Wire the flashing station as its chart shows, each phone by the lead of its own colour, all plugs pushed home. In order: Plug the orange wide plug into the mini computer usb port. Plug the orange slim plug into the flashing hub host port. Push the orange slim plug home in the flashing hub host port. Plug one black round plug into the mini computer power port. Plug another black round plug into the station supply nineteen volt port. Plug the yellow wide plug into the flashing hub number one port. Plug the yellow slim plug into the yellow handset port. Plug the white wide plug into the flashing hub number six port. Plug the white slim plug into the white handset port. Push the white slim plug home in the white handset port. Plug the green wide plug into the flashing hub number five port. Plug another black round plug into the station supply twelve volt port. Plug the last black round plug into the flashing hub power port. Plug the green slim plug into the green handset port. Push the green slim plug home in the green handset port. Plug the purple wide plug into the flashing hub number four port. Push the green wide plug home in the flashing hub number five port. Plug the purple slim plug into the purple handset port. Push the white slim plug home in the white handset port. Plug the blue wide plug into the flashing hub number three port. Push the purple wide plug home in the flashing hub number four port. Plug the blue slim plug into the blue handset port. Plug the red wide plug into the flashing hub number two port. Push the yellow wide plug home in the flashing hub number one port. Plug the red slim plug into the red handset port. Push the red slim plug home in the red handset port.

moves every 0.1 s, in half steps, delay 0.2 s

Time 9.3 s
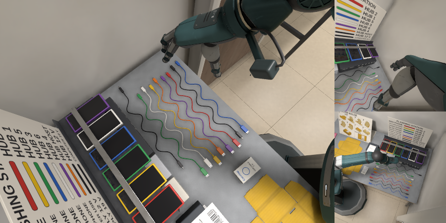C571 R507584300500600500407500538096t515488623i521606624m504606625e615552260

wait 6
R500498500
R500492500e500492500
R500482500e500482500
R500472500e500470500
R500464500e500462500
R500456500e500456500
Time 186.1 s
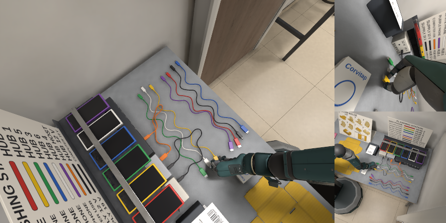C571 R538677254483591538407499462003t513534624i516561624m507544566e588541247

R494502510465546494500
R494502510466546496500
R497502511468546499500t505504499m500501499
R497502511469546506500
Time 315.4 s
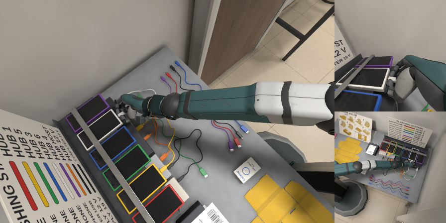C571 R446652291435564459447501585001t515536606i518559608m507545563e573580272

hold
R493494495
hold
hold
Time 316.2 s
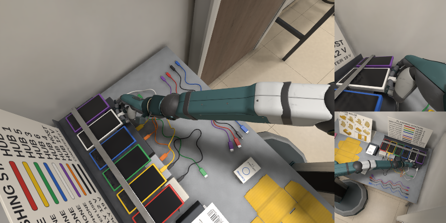C571 R446652291435564459447500585001t515536606i518559608m507545563e573580272

hold
Rt504514492i503486492
Rt501505498i501495498
R498502501t500499500i500501500
Rt500497500i500503500
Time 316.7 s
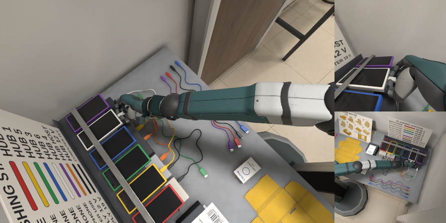C571 R446652291435564459447500585001t515536606i518559608m507545563e573580273

hold
R500500500
R501500497
Rt500499500
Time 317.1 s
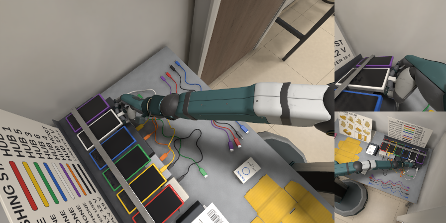C571 R445652291435564459447500585005t515533606i518561608m507545563e574581273

hold
R500500500
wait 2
R502490504t501500501
R507478505
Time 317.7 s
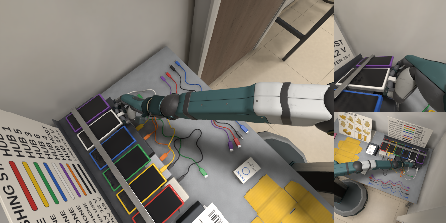C571 R445652291435564459447500585006t514532605i518561608m507545563e573580273

R512468509500502500500i499501500m500499503
R517464511t502500500m500499506
R519458514i500501500
R523456517499502498500t502499500m500500506
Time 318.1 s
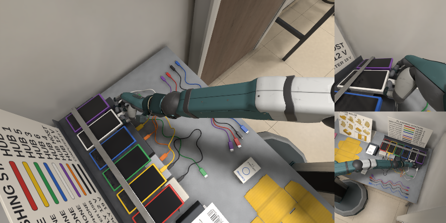C571 R447648292435564459447500585006t515532606i518562608m507545563e572572273

R530458522499504498500m500500506
R536466528500504500500
R541472532500506500500
R537478530m500500502
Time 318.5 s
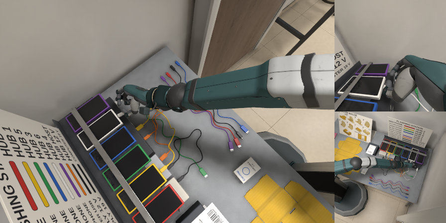C571 R451640295434564461449500586006t517532606i518563608m507544571e572557275

R524486519499504498500
hold
hold
hold
